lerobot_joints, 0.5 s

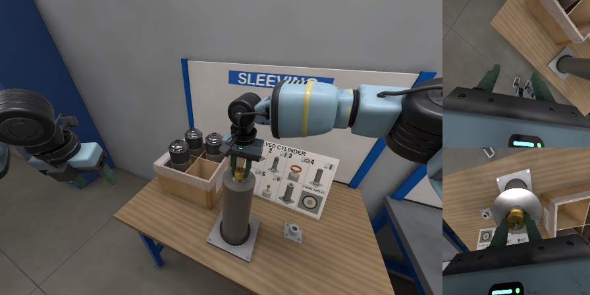R joints 122 15 -110 81 -69 79 85, 508 -62 1087, 1 0 -100, 41 91 0, 33. L joints 97 66 -67 122 85 -100 60, 419 323 1136, 26 3 -97, 11 -99 0, 66. Torso joints 500. Base. Camera 125 0 1443, 82 0 -57, 0 -100 0
{"right_j1.pos": 121.5, "right_j2.pos": 14.9, "right_j3.pos": -110.4, "right_j4.pos": 80.9, "right_j5.pos": -69.0, "right_j6.pos": 78.9, "right_j7.pos": 84.5, "right_grip.pos": 30, "left_j1.pos": 97.3, "left_j2.pos": 66.1, "left_j3.pos": -66.8, "left_j4.pos": 121.8, "left_j5.pos": 85.1, "left_j6.pos": -99.7, "left_j7.pos": 59.6, "left_grip.pos": 60, "t1.pos": 500.0, "forward.pos": 0.0, "left.pos": 0.0, "turn_left.pos": 0.0}

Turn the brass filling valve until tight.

{"right_j1.pos": 121.4, "right_j2.pos": 15.0, "right_j3.pos": -110.7, "right_j4.pos": 81.2, "right_j5.pos": -69.2, "right_j6.pos": 78.5, "right_j7.pos": 85.3, "right_grip.pos": 51, "left_j1.pos": 97.4, "left_j2.pos": 66.1, "left_j3.pos": -66.8, "left_j4.pos": 121.9, "left_j5.pos": 85.1, "left_j6.pos": -99.8, "left_j7.pos": 59.7, "left_grip.pos": 60, "t1.pos": 499.9, "forward.pos": 0.0, "left.pos": 0.0, "turn_left.pos": 0.0}
